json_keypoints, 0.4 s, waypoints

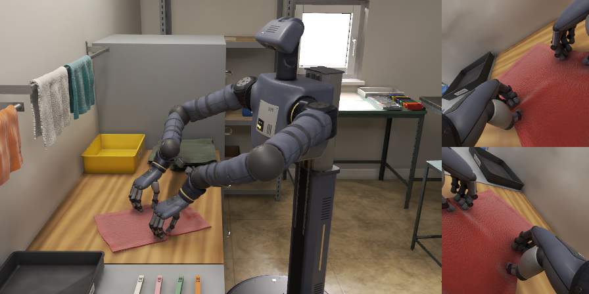R 533 -109 18, 6 9 -99, 97 22 8, 34, tips 15 22 125, 21 71 126, 4 72 125, -13 72 121, -28 74 109. L 524 72 15, 7 -8 -99, -99 13 -8, 13, tips 16 -37 122, 21 -65 124, 4 -66 125, -13 -62 122, -28 -64 109. Base. Camera 883 1256 731, -40 -85 -33, -91 42 1
{"right": {"points": [525.8, -119.4, 137.6, 506.5, -114.6, 16.2, 559.4, -102.9, 20.4], "thumb": [15.4, 22.4, 124.5], "index": [21.0, 71.3, 125.7], "middle": [4.0, 72.1, 125.3], "ring": [-12.6, 71.8, 121.4], "little": [-27.6, 73.7, 109.2]}, "left": {"points": [515.7, 81.8, 134.8, 507.6, 74.2, 14.1, 540.7, 69.9, 16.8], "thumb": [15.7, -36.7, 122.3], "index": [20.9, -64.5, 124.4], "middle": [3.9, -65.7, 124.6], "ring": [-12.8, -62.4, 122.1], "little": [-27.9, -64.1, 109.5]}, "base": [0.0, 0.0, 0.000]}

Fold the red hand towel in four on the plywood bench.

{"right": {"points": [525.0, -119.8, 133.4, 520.2, -112.1, 13.2, 543.4, -106.9, 14.9], "thumb": [17.2, 47.3, 117.0], "index": [20.5, 56.9, 121.9], "middle": [4.0, 64.8, 123.1], "ring": [-12.6, 65.8, 121.4], "little": [-27.6, 67.7, 109.1]}, "left": {"points": [515.5, 82.2, 130.6, 500.2, 75.4, 9.5, 546.0, 69.4, 12.9], "thumb": [14.6, -25.9, 124.4], "index": [20.8, -68.3, 125.6], "middle": [3.9, -68.3, 125.7], "ring": [-12.8, -68.3, 121.6], "little": [-27.9, -69.8, 109.5]}}
